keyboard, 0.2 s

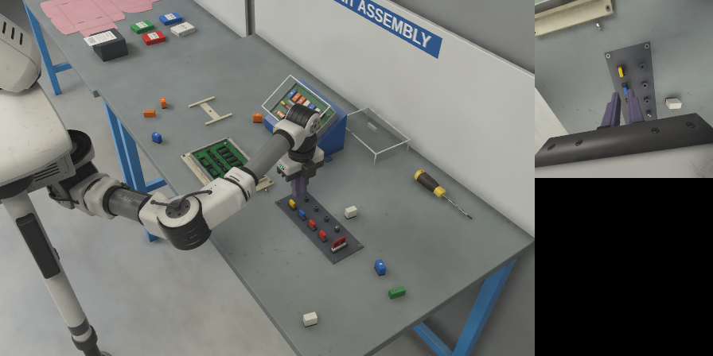R 70 953 985, -1 100 0, 84 1 55, 13. Base. Camera 1044, -1 68 74, 100 1 0

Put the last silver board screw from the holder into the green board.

> d47 f1 s31
